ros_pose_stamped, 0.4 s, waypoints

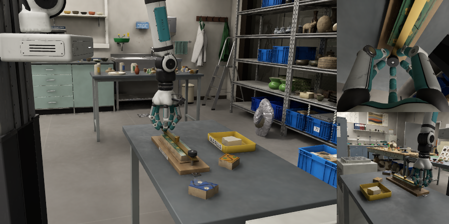R 446 176 64, -1 -1 -100, -96 29 0, 39, tips 0 -28 147, 26 -9 147, 16 22 146, -16 23 147, -27 -9 147. Base. Camera 406 -988 397, 4 97 -23, 100 -4 2
pose: {position: {x: 0.4455, y: 0.1762, z: 0.0641}, orientation: {x: 0.596, y: -0.803, z: 0.001, w: 0.004}}
gripper: {position: 0.0394}
thumb: {thumb_x: 0.0000, thumb_y: -0.0279, thumb_z: 0.1468}
index: {index_x: 0.0265, index_y: -0.0085, index_z: 0.1465}
middle: {middle_x: 0.0160, middle_y: 0.0224, middle_z: 0.1463}
ring: {ring_x: -0.0161, ring_y: 0.0226, ring_z: 0.1465}
little: {little_x: -0.0266, little_y: -0.0086, little_z: 0.1466}
base: {forward: 0.0000, left: 0.0000, turn_left: 0.000}

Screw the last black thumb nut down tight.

pose: {position: {x: 0.4454, y: 0.1753, z: 0.0640}, orientation: {x: 0.774, y: -0.633, z: 0.000, w: 0.003}}
gripper: {position: 0.0245}
thumb: {thumb_x: 0.0000, thumb_y: -0.0184, thumb_z: 0.1469}
index: {index_x: 0.0188, index_y: -0.0059, index_z: 0.1467}
middle: {middle_x: 0.0116, middle_y: 0.0160, middle_z: 0.1465}
ring: {ring_x: -0.0115, ring_y: 0.0162, ring_z: 0.1467}
little: {little_x: -0.0189, little_y: -0.0061, little_z: 0.1468}
